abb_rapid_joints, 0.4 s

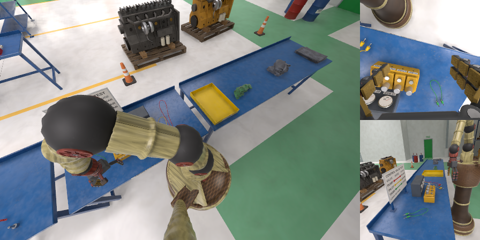R joints -45 19 23 107 0 30 45, 388 362 314, 0 0 -100, 0 100 0, 132. Torso joints 499. Base. Camera 22 150 1123, 33 -37 -86, -74 -67 1
MoveAbsJ [-45.2,19.4,22.7,107.4,0.1,30.2,45.3], vmax, fine, tool0;
g_MoveTo 132.0;
Set_torso [498.7];
Set_base [0.0,0.0,0.0];

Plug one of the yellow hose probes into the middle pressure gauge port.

MoveAbsJ [-37.4,13.5,23.1,112.1,-2.2,28.2,42.3], vmax, fine, tool0;
g_MoveTo 88.4;
Set_base [-0.1,-0.2,0.0];
